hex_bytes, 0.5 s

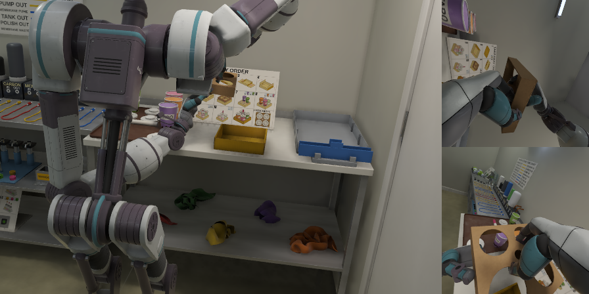R -12 366 1763, -15 99 7, -67 -15 73, 34, tips 20 32 153, 29 92 154, 6 82 154. L -23 394 1674, 72 -70 2, 7 4 -100, 1, tips 22 -45 153, 30 -66 155, 7 -66 154. Base. Camera 1452, 2 35 93, 100 -6 0

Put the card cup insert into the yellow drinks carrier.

800800800800800800D7C800800800800800800800800800800800800800800800D1D7F58948037F975F7F27FF771808800800800
